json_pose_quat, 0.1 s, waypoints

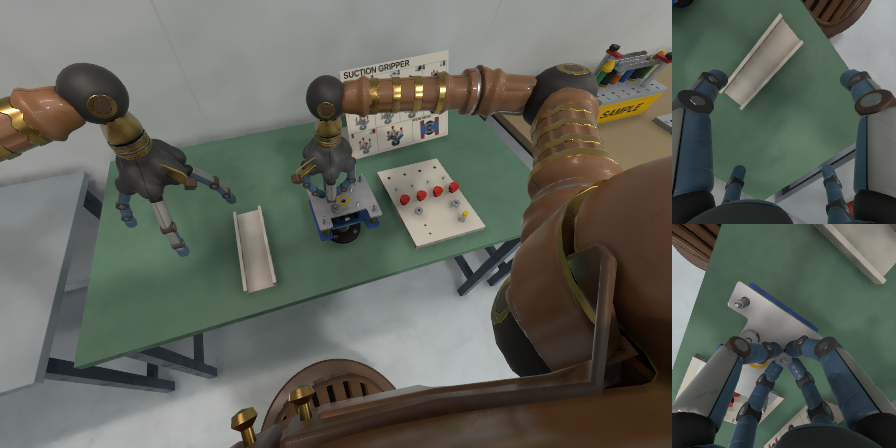R 591 -190 159, 0 0 -100, 97 -25 0, 18, tips 0 -19 178, 19 -3 177, 3 19 177, -19 3 177. L 593 167 244, 0 0 -100, -100 6 0, 195, tips 0 110 179, 110 0 179, 0 -110 179, -109 0 179. Camera 105 -26 769, 52 -20 -83, -35 -94 0
{"right": {"position": [0.591, -0.190, 0.159], "rotation": [0.001, 0.789, 0.614, 0.001], "gripper": 0.018, "thumb": [0.000, -0.019, 0.178], "index": [0.019, -0.003, 0.177], "middle": [0.003, 0.019, 0.177], "ring": [-0.019, 0.003, 0.177]}, "left": {"position": [0.593, 0.167, 0.244], "rotation": [0.000, 0.687, -0.727, 0.000], "gripper": 0.195, "thumb": [0.000, 0.110, 0.179], "index": [0.110, 0.000, 0.179], "middle": [0.000, -0.110, 0.179], "ring": [-0.109, 0.000, 0.179]}}

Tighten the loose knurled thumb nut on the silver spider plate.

{"right": {"position": [0.590, -0.190, 0.160], "rotation": [0.001, 0.806, 0.591, 0.001], "gripper": 0.004, "thumb": [0.000, 0.005, 0.162], "index": [-0.015, 0.002, 0.153], "middle": [-0.003, -0.016, 0.153], "ring": [0.015, -0.003, 0.153]}, "left": {"position": [0.593, 0.168, 0.244], "rotation": [-0.001, 0.688, -0.726, 0.000], "thumb": [0.000, 0.109, 0.179], "index": [0.109, 0.000, 0.179], "ring": [-0.109, 0.000, 0.180]}}
